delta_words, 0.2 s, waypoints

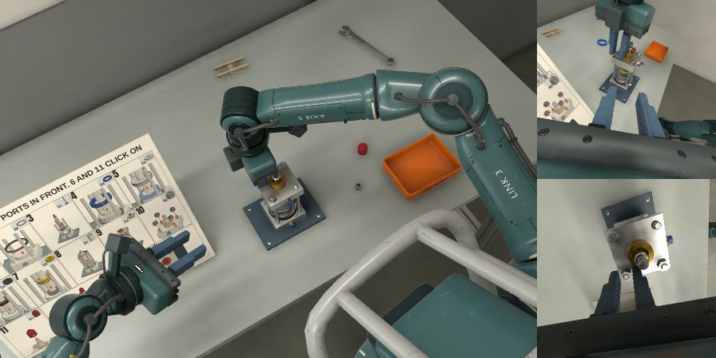R -115 864 474, -1 100 1, 42 1 -91, 18. L -216 795 314, 59 47 66, 74 0 -67, 28. Base. Camera 1019, -10 88 47, 99 11 0

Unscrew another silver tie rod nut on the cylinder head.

R down 1 tipaway 0 close 18 L right 0 B500500500
